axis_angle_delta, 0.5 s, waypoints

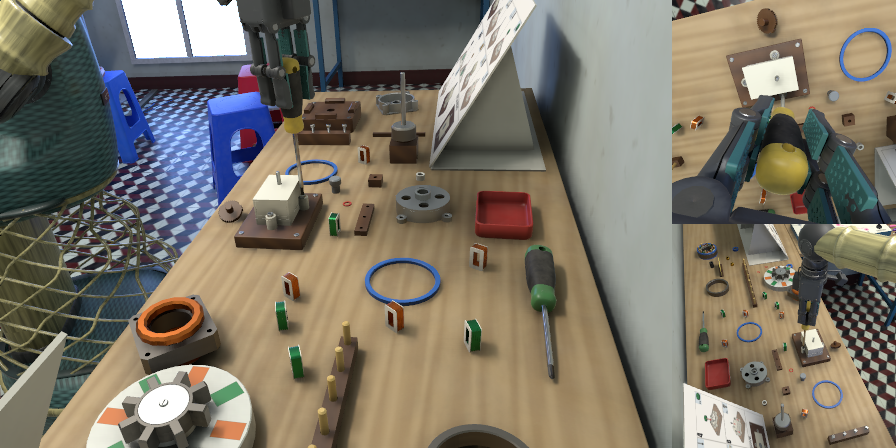R 596 -597 205, 2 -1 -100, 76 66 1, 30. Camera 562 -1341 423, 10 86 -51, 98 -16 -8

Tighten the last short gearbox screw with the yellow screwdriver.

position: 0.5 0.1 -0.2; rotation: 0.01 0.00 -1.00 47.9; gripper: 2.1
